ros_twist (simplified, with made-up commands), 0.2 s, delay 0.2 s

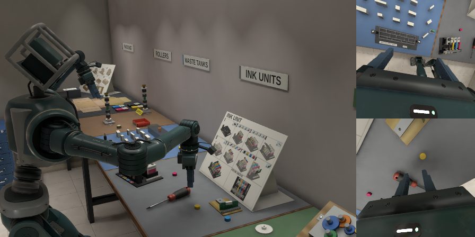R 499 -317 95, 0 1 -100, -51 -86 -1, 34. L 316 387 319, 33 -16 -93, -2 -99 16, 110. Base. Camera -49 -1510 703, 38 89 -27, 92 -40 -4

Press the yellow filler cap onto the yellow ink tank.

right_twist: {linear: {x: 0.004, y: -0.022, z: -0.070}, angular: {x: 0.01, y: 0.00, z: 0.02}}
right_gripper: {position: 0.034}
left_twist: {linear: {x: 0.000, y: 0.000, z: 0.000}, angular: {x: 0.00, y: 0.00, z: 0.00}}
left_gripper: {position: 0.110}
cmd_vel: {linear: {x: 0.000, y: 0.000}, angular: {z: 0.00}}
